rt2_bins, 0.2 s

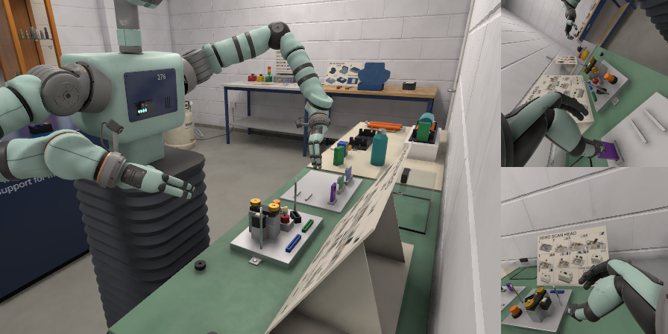R 389 -234 212, 14 81 -57, 98 -17 0, 35, tips 13 15 104, 20 63 105, 6 63 105. L 502 241 130, 24 -9 -97, -19 97 -14, 48, tips 12 -9 105, 18 -69 105, 4 -70 105. Base. Camera 803 -643 469, -49 80 -36, 85 52 -2

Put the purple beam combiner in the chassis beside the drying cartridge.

0 128 128 128 128 128 128 142 128 128 128 128 128 128 128 128 128 135 128 127 137 122 115 103 128 128 128 128 128 128 128 128 128 128 128 128
